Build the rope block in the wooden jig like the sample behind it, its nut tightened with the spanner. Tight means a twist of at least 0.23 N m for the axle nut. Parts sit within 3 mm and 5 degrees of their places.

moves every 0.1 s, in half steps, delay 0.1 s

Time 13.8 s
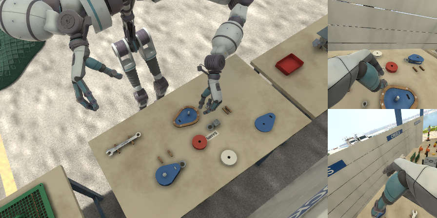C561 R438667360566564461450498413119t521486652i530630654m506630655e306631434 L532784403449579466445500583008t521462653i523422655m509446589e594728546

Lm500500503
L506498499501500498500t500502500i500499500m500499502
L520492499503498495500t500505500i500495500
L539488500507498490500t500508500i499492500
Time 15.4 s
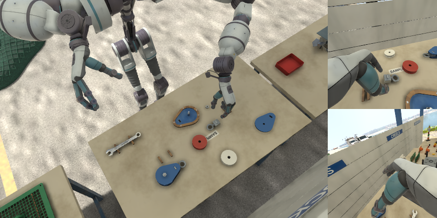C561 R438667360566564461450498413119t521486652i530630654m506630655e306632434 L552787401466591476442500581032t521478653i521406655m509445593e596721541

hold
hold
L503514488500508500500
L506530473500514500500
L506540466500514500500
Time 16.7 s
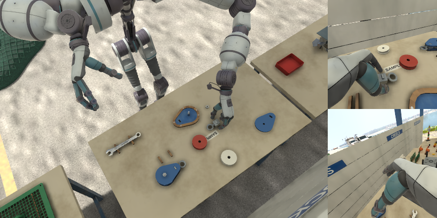C561 R438667360566564461450498413119t521486652i530630654m506630655e306631435 L551802392463591481452499588032t521478653i521406655m509445593e593726532

hold
Lt500496500i500503500
Lt500493500i501506500
Lt500490500i501510500
Lt500489500i501511500
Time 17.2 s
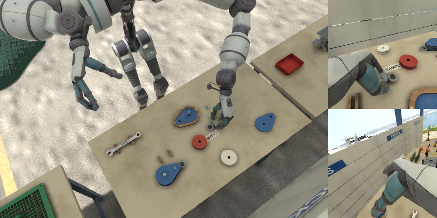C561 R438667360566564461450498413119t521486652i530630654m506630655e306631434 L551803392463591481452499588028t521475653i522408655m509445593e593727532

Lt500491500i501506500
Lt500496500i501506500
Lt500496498i501507498
Lt501486496i502518495m500500497
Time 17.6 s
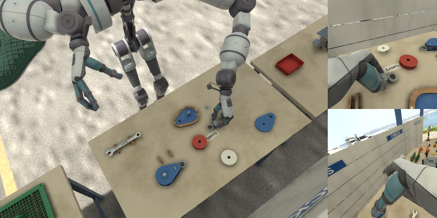C561 R438667360566564461450498413119t521486652i530630654m506630655e306631434 L551803392463591481452499588015t521466654i523416655m509445593e593727532

Lt502476492i504526491m500501496
L500490500t503475492
L498480499t503475492i504525492m500500496
L496468499m500500496
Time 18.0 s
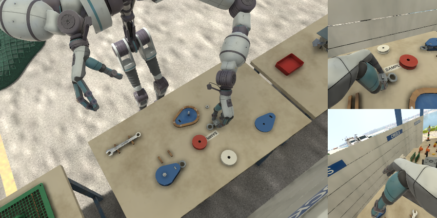C561 R438667360566564461450498413119t521486652i530630654m506630655e306631434 L550802392463591481452499588012t521465653i523419655m509446589e593727532

L491458503i504524492m500500496
L482440505t503477493m500500496
L469428506499500502500t503479494i504523493m500500496
L441438508494496508500i503522493m500500496e504492505
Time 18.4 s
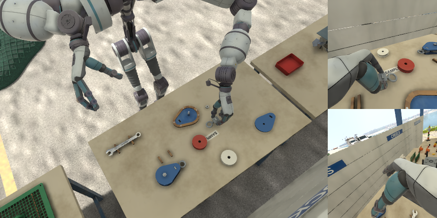C561 R438667360566564461450498413119t521486652i530630654m506630655e306632434 L548793392463591480452499588012t521465653i523419655m509446585e594724532

L411462514492494516500t503480494i503521493m500500496e496516507
L396486518489494519500t503481495i503520494m500499497e487540508
L398496515487494520500e483552508
L413506514489494517500m500499499e481552504
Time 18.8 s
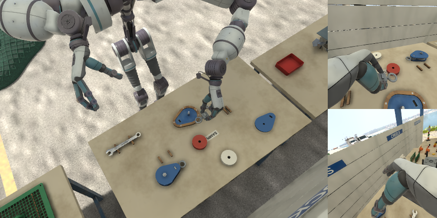C561 R438667360566564461450498413119t521486652i530630654m506630655e306631434 L531784394455586474449500586013t521465653i523419655m509446580e593726534

L430508510492496512500
L451508508496498507500t503481495i503519494
L468512505t503482495
L486508503499500502500
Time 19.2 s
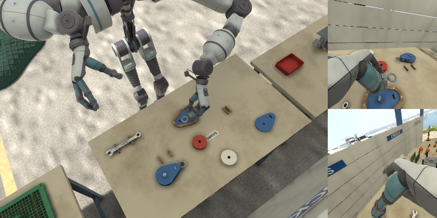C561 R438667360566564461450498413119t521486652i530630654m506630655e306631434 L515785397449580467446500584013t521465653i523419655m509445579e589736534

hold
hold
hold
Lt504481495
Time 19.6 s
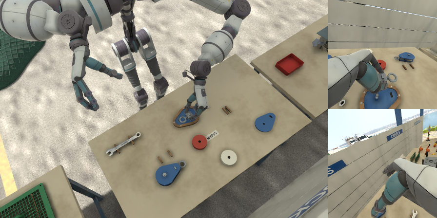C561 R438667360566564461450498413119t521486652i530630654m506630655e306631434 L513786397449579467446500584013t521466653i523419655m509445579e589738534

hold
hold
L481502504501498503500
L461506505499498504500
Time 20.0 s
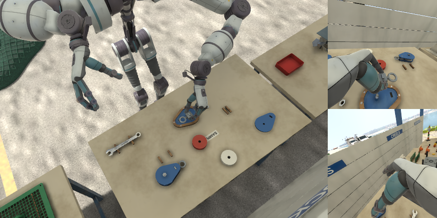C561 R438667360566564461450498413119t521486652i530630654m506630655e306631434 L513786397449579467446500584013t522466653i523419655m509445579e589738534

L448512506498498503500
L449516504498498503500e479534488
L463526504498498503500e483528493
L479532503499498502500e487524498
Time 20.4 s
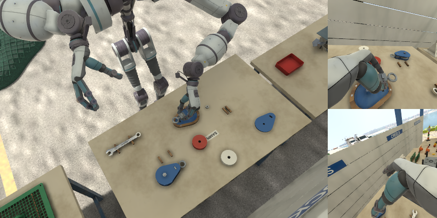C561 R438667360566564461450498413119t521486652i530630654m506630655e306631434 L502789398447577465444499583013t522466653i523419655m509445579e585744532

L491538503e486522503
L494536501e488520504
L494534501e491516503
L494530501
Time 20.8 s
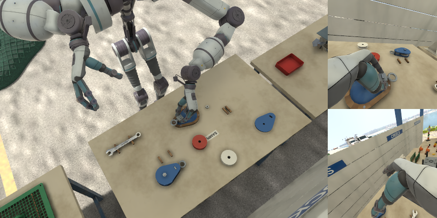C561 R438667360566564461450498413119t521486652i530630654m506630655e306631435 L500797398447577465444499583013t522466653i523419655m509445579e582749532

L498514499
hold
hold
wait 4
L500500500500502500500
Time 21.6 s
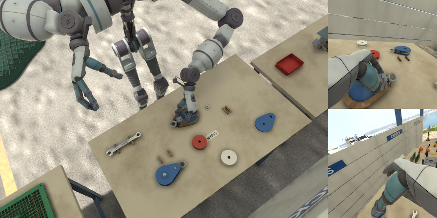C561 R438667360566564461450498413119t521486652i530630654m506630655e306631434 L500800398447577465444499583013t522466653i523419655m509445579e581751532

L502504501501504498500
L502506501
L500504500500502500500
L500498500500500500500
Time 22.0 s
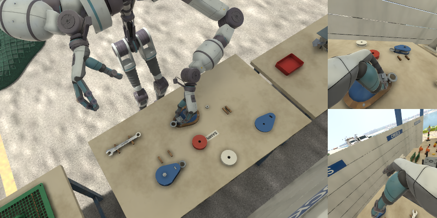C561 R438667360566564461450498413119t521486652i530630654m506630655e306631434 L500801398447577466445499584014t522466653i523419655m509445579e581751532

hold
hold
hold
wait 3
L499502502500502500500t502480494i503520494
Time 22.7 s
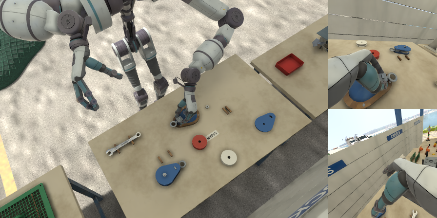C561 R438667360566564461450498413119t521486652i530630654m506630655e306631434 L500801398447578466445499584014t522466653i523419655m509445579e581751532

L499504502
L500508500502502501500
L500510500
L500508500499500502500
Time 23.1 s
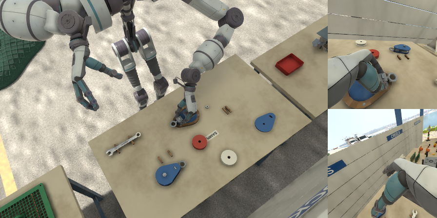C561 R438667360566564461450498413119t521486652i530630654m506630655e306631434 L500802399446578467446499584013t522466653i523419655m509445579e581751532

L500508500
L500498500t502479494
hold
Li503521493
